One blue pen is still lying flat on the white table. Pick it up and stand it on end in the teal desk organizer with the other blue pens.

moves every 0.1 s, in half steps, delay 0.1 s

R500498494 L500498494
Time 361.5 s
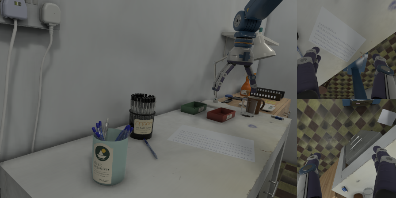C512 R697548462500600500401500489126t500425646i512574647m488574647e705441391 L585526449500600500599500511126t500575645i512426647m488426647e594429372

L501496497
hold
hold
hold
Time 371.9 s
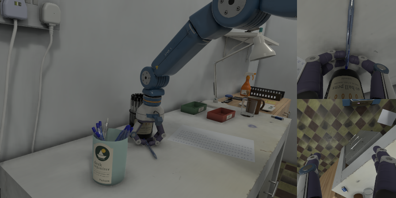C512 R697548462500600500401500489126t500425646i512574647m488574647e705442391 L507578424498600507405500470006t500514630i512491631m488491632e549470364

Lt500493496i500502497m500503497
Li500503498
Li500504498m500504498
Li500505498
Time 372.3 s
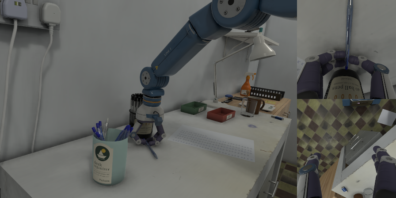C512 R697548462500600500401500489126t500425646i512574647m488574647e705442391 L507578424498600507405500470004t500512629i512491630m488491631e549470364

Lm500505498
hold
L502492487
L502486487
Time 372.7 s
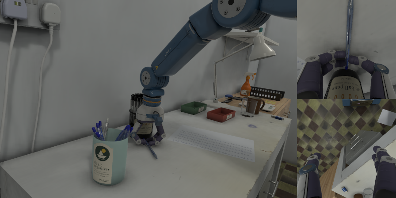C512 R697548462500600500401500489126t500425646i512574647m488574647e705442391 L507578424498600507404500470004t500512629i512491630m488491631e549470364

L500474487
L500458487
L500442487500498500500
L497426484500490500500
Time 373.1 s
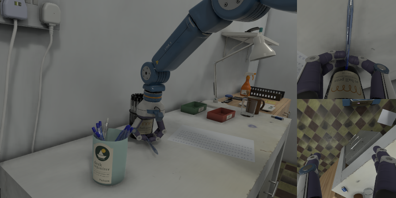C512 R697548462500600500401500489126t500425646i512574647m488574647e705442391 L507573424498600507404500470004t500512629i512491630m488492631e548466363

L496420482498482501500
L495424480499472503500
L495434479498464501500
L494438477498458501500
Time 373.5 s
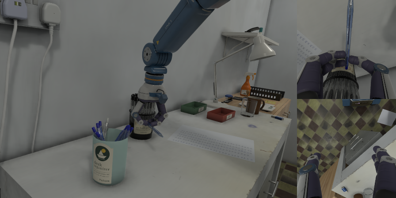C512 R697548462500600500401500489126t500425646i512574647m488574647e705442391 L507559423497600507409500458004t500512629i512491630m488492631e545454359

L493442475498458501500
L493444473498458501500
L492442471498458501500
L491444467498460501500
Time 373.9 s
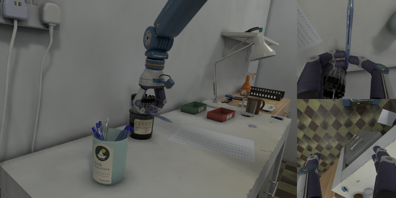C512 R697548462500600500401500489126t500425646i512574647m488574647e705442391 L506548420496600505425501434004t500512629i512491630m488492631e543446353

L488446466499460503500
L487448462501460504500
L488450460502460506500
L489454457504462511500
